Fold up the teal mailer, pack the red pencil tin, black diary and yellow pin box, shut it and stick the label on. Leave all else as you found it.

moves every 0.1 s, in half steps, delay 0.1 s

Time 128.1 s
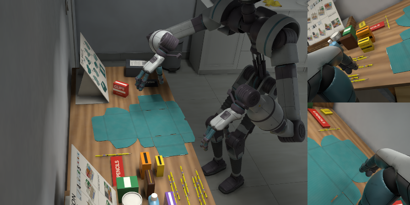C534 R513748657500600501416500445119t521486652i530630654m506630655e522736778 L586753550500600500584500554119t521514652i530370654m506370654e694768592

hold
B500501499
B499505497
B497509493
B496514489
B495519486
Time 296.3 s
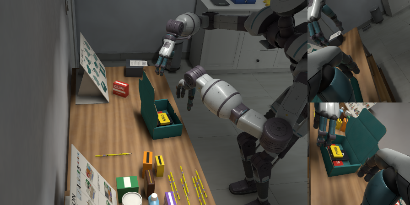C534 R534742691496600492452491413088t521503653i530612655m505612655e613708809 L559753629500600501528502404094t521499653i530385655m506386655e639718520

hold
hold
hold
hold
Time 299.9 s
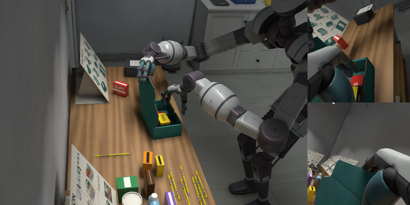C534 R506728629495566425470427438086t521505653i530611655m505611655e593745759 L546762629500600500568500426100t521502653i530382655m506382655e638722523

L500514500500502500500
L499530498500504500500
L499538498500504500500
R499500498501498502500 L499536498500504500500
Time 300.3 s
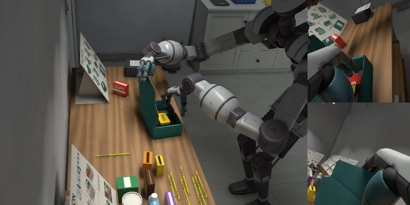C534 R506728629495566425470428438086t521505653i530611655m505611655e593745759 L546766628500600500566500425100t521502653i530382655m506382655e638724524

R503500497499490511500 L500534500500506500500
R505502495499482521500 L500530500500510500500
R507502494503478526500 L500518500501518502500
R511498495503476528500 L500506500501522502500
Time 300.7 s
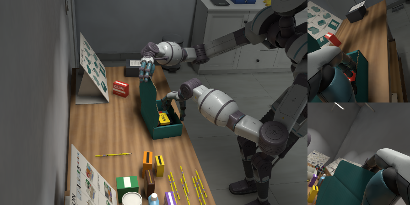C534 R506729629494565425483425436086t521505653i530611655m505611655e593747756 L546773628500600500561500421100t521502653i530382655m506382655e639727525

R518496497503476526500 L500498500500516500500
R521496501503476526500t499501500i501499500
R523498502503474528500t498502500
R523500502503474528500t496502500 L500500500i501500500
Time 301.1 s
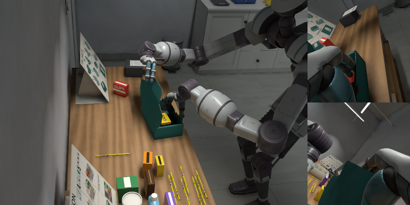C534 R510728628494565425510425434087t525504653i529611655m505611655e591747751 L546773628500600500554500416100t521502653i529382655m506382655e638726525

R519504503503476528500t494502500
R518508504503476528500t492502500e485486490
R515514502505476528500
R511518503505478526500t490501499i502499500
